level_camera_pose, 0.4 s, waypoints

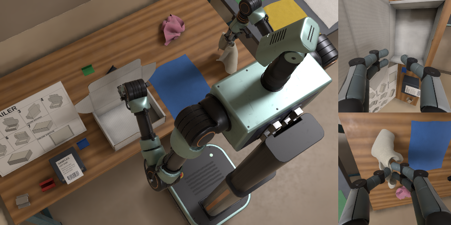R 372 1438 947, -13 99 -9, -83 -16 -54, 0, tips 0 -17 144, 12 1 145, -12 0 146. L -92 1403 626, -19 94 29, 50 34 -80, 24, tips 0 21 146, 12 -20 147, -12 -20 147. Base. Camera 2476, 6 93 37, 100 -6 0
R593860487487599491417484446000t500500500i500500500m500500500 L477851406481594529550534420024t500500500i500500500m500500500 B500500500

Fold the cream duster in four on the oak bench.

R584860482498600499416498446000t500513495i500491495m500488494 L477851406482594529550534420024
